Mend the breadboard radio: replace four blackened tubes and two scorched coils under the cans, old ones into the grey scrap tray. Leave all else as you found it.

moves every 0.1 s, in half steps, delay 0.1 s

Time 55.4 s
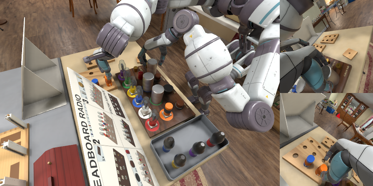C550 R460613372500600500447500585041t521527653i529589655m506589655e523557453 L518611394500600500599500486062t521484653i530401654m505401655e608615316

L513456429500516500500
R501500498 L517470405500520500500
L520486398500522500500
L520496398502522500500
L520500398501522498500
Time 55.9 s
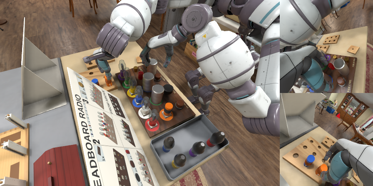C550 R460613372500600500447500585041t521527653i530589655m506589655e523557453 L522600376499600499596500471063t521484653i530400654m506400655e620609307

L520502398500522498500
L520502398500522500500
L520506398500522500500
L520508398500520498500
L518512401500520498500
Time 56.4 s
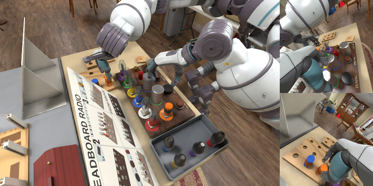C550 R460613372500600500447500585041t521527653i530589655m506589655e523557453 L528601348499600500587501451063t521484653i530400654m506400655e640605300

L516516407500520500500
R500500500 L512524433500514498500
L508524459500508498500
L504516483
hold
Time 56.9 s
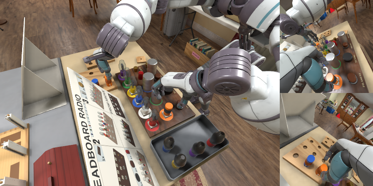C550 R460613372500600500447500585041t521527653i530589655m506589655e523557453 L532606327500600501579500438063t521484653i530400654m506400655e649604299

L500500502498500500500
hold
L500500500
hold
R500498500
hold
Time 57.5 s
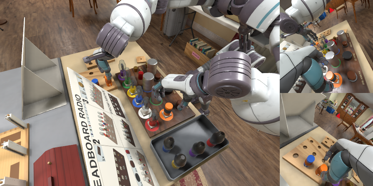C550 R460613372500600500447500585041t521527653i530589655m506589655e523557453 L533606326500600500578500438063t521484653i530400654m506400655e649604299

R500498502
hold
hold
hold
L500502500t501496500i500503500m500504500
R500502500 Lt501492500i500507500m500507500
